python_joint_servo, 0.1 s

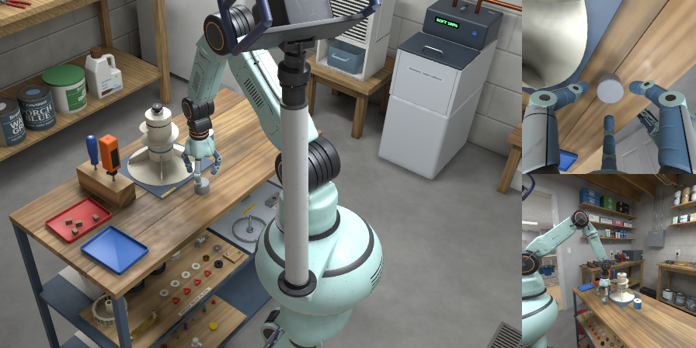R joints 26 39 114 6 22 159, 392 -201 847, 0 0 -100, -99 17 0, 68, tips 0 -42 147, 36 21 147, -36 21 147. Torso joints 311. Base. Camera -331 1098 2045, 29 -72 -63, -92 -40 3
arm.servo_j([0.457, 0.681, 1.992, 0.100, 0.392, 2.767])
arm.gripper.move(0.068)
arm.move_thumb(0.000, -0.042, 0.147)
arm.move_index(0.036, 0.021, 0.147)
arm.move_middle(-0.036, 0.021, 0.147)
torso.move(0.311)
base.move(0.000, 0.000, 0.000)

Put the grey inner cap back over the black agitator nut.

arm.servo_j([0.456, 0.702, 1.997, 0.107, 0.364, 2.760])
